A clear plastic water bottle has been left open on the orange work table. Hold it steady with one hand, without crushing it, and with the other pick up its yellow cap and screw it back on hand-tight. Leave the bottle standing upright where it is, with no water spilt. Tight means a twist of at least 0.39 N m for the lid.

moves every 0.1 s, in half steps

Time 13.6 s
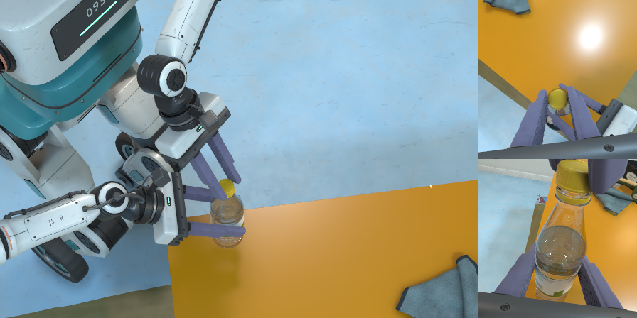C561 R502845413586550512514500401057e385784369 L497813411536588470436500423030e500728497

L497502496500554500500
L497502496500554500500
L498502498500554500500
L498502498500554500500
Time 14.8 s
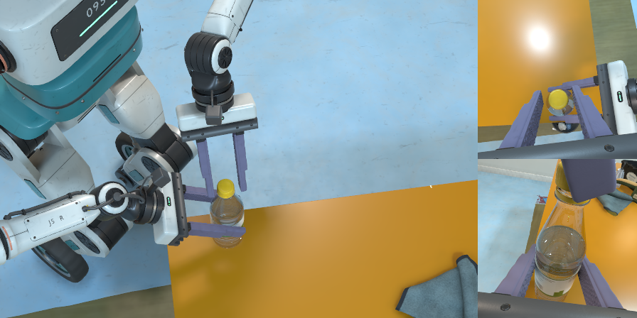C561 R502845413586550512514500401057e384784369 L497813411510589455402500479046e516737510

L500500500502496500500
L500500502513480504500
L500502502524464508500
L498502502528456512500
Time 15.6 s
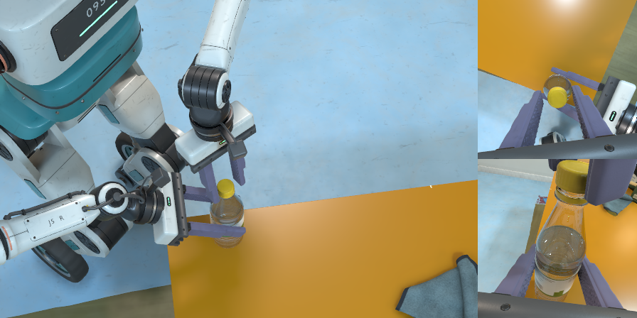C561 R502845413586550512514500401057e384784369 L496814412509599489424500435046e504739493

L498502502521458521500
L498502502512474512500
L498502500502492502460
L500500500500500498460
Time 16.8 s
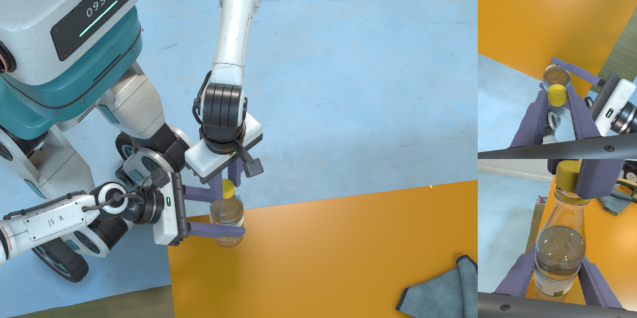C561 R502845413586550512514500401057e384784369 L496814412500600500420500440031e502745487

L500502500500582500500
L500502498500582500500e500504500
L500502498498580500500
L500502500498580500500
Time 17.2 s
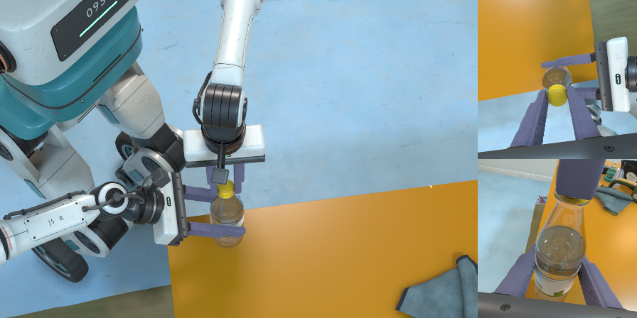C561 R502845413586550512514500401057e384784369 L496814412500600500400500498031e503746487

L500502498500582500500
L500502498500582500500
L500502500498582502500
L500502500498582502500
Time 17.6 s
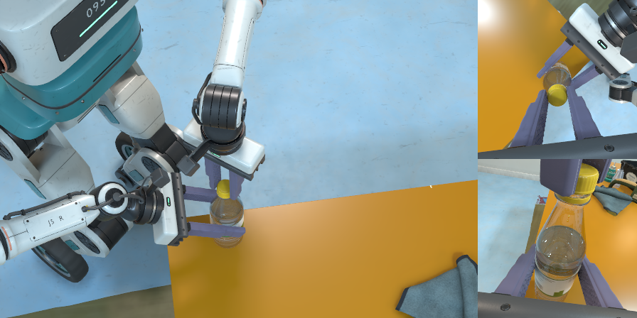C561 R502845413586550512514500401057e384784369 L496815412500600500418500558031e504749487

L500502500500582500500
L498502498500582500500
L500502498500582502500
L500502500500582502500
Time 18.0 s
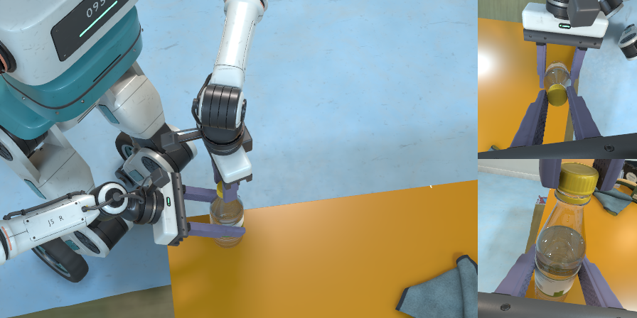C561 R502845413586550512514500401057e384784369 L496815412500600501469500595031e504751486

L498502500500582502500
L498502500500582502500
L500502500500582502500
L500502500500580502500
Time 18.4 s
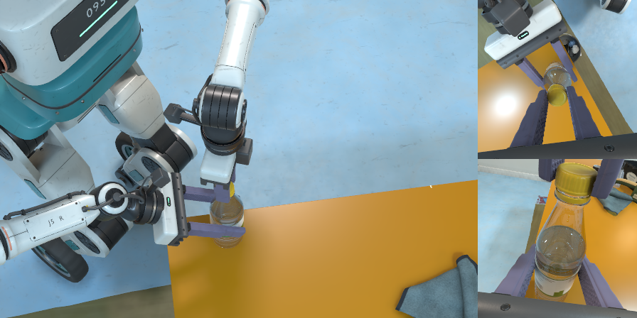C561 R502845413586550512514500401057e384784369 L496815412500600500531500595031e505753486

L498502500500578502500
L498502500500566502500
L498502500500550502500
L500502500500542502500
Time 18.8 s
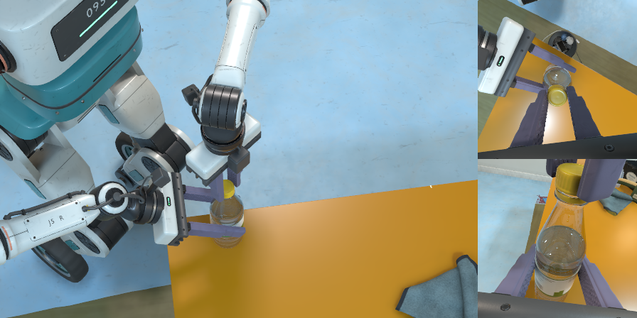C561 R502845413586550512514500401057e384784369 L496815412501600500573499569031e506754486

L498502500500542502500
L498502500500544500500
L498502500500542500500e500496500
L500502500500528502500
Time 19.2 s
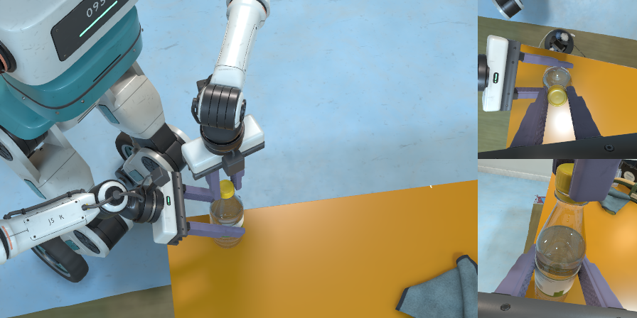C561 R502845413586550511513500401057e384784369 L496815412501600500588499547031e506754486

hold
hold
hold
R500500502500496500530 L498502500500504500523
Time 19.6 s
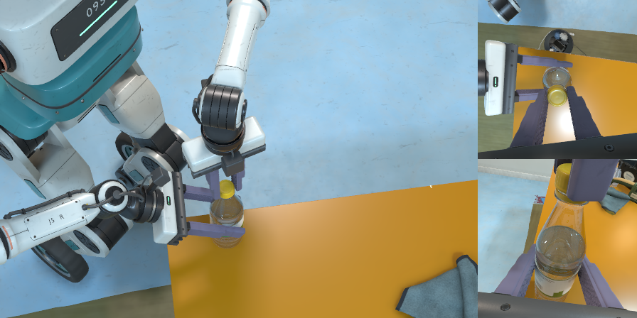C561 R502845413586550511512500401057e384784369 L496815412500600500591500541031e506754486

hold
hold
hold
R500502500
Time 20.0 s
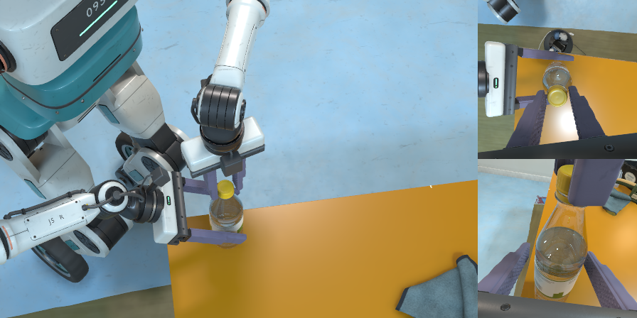C561 R502845413586550512513500401087e384784369 L496815412501600500592499540047e506754486

L502500500
L502498500
hold
R492496499500500500517 L500490500500500500507
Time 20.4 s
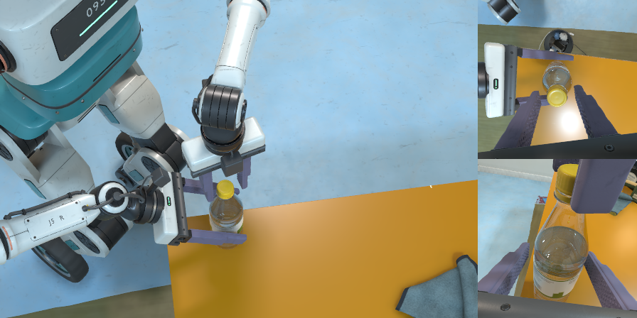C561 R502845413586550512514500401087e384784369 L496815412500600500592500540054e506754486

R479490497 L500476500
R463480496500500500527 L499464504500500500509
R449470496 L496456513
R439464495500498500534 L495454521500500500510
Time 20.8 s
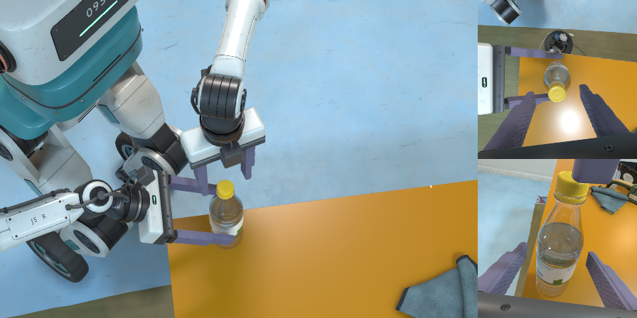C561 R495841412586550512514500401104e376781369 L496808413500600500592500540070e505751487

R432458492 L490454528
R428458491500500500507 L491452532500500500510
R426458491 L491452534
R444468495 L492464528
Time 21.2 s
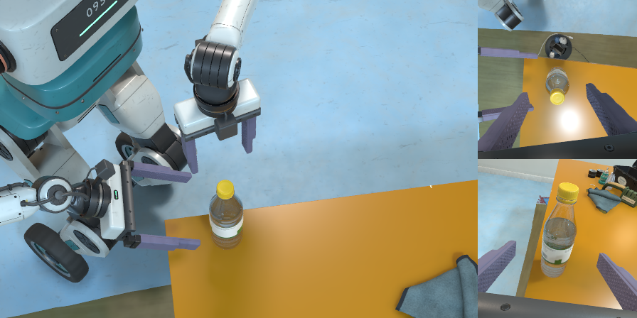C561 R481833410586550512514499401128e355774374 L494798419501600500592500539090e508745493

R476486500 L496484513
hold
hold
R500500500
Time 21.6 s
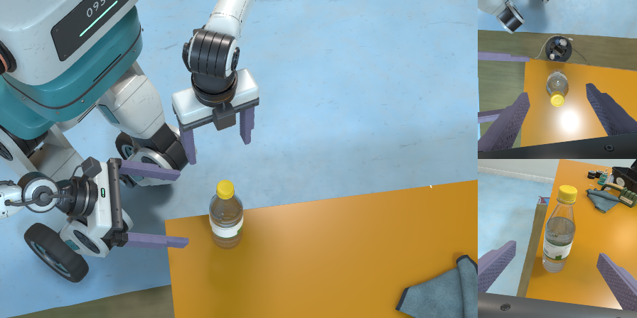C561 R476830410586550512514500401128e350774376 L493795422500600500592500539090e508744494

hold
hold
hold
hold
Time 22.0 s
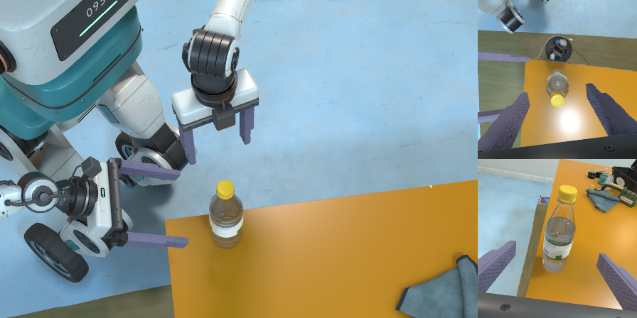C561 R475830410586550512514500401128e350774376 L493795422500600500592500539090e508744494

hold
hold
hold
hold
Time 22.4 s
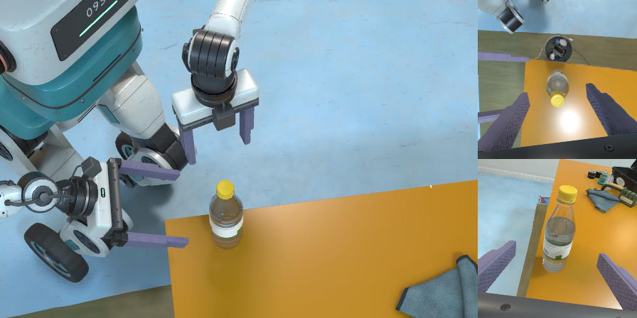C561 R475830410586550512514500401128e350774376 L493795422500600500592500539090e508744494

done
